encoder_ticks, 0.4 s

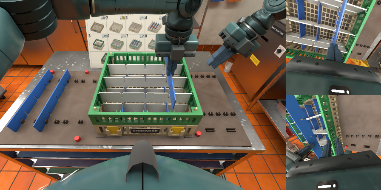R joints 106 54 -107 83 127 -74 23, 519 -245 214, 1 50 -86, -1 -86 -50, 15. L joints 108 -6 -105 66 112 -82 68, 481 -92 206, 4 0 -100, -1 -100 0, 2. Torso joints 468. Base. Head 0 48. Camera 108 0 504, 67 0 -74, 0 -100 0
3256,2662,832,2988,3497,1201,2311,15,3281,1981,851,2797,3318,1118,2817,2,468,0,0,2048,2047,2595

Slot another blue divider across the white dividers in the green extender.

3257,2662,832,2988,3497,1201,2311,15,3269,1982,845,2807,3308,1131,2825,0,468,0,0,2048,2048,2594
